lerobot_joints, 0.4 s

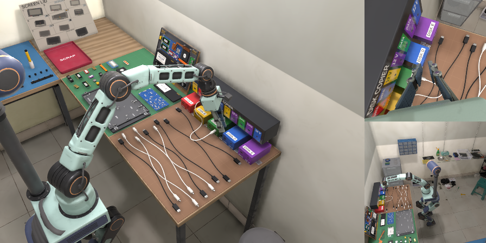R joints -17 42 -29 68 4 61 49, 685 -74 114, 20 -27 -94, -81 -59 0, 22. Torso joints 235. Base. Camera -32 -771 1082, 42 59 -69, 80 -59 -1
{"j1.pos": -16.6, "j2.pos": 41.8, "j3.pos": -29.1, "j4.pos": 67.7, "j5.pos": 4.4, "j6.pos": 61.0, "j7.pos": 48.8, "grip.pos": 16, "t1.pos": 234.5, "forward.pos": 0.0, "left.pos": 0.0, "turn_left.pos": 0.0}

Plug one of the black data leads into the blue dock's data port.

{"j1.pos": -12.7, "j2.pos": 45.9, "j3.pos": -33.1, "j4.pos": 65.1, "j5.pos": 6.5, "j6.pos": 64.1, "j7.pos": 59.7, "grip.pos": 16, "t1.pos": 234.5, "forward.pos": 0.0, "left.pos": 0.0, "turn_left.pos": 0.0}
